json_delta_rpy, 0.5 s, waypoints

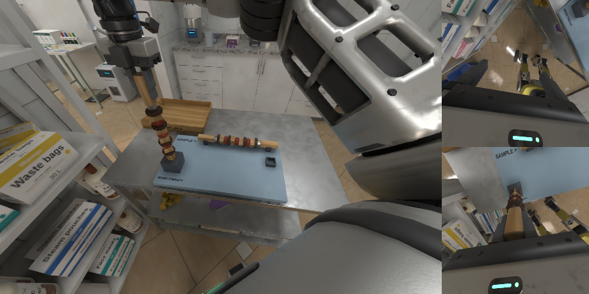R 540 -23 357, 0 0 -100, -60 -80 0, 27. L 299 271 421, 0 0 -100, 0 -100 0, 110. Head -26 47. Camera 112 -35 544, 62 -30 -73, -44 -90 0

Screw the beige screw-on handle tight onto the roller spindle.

{"right": {"rotation": {"roll": 0.0, "pitch": 0.0, "yaw": -61.8}, "grip": 0.14}}
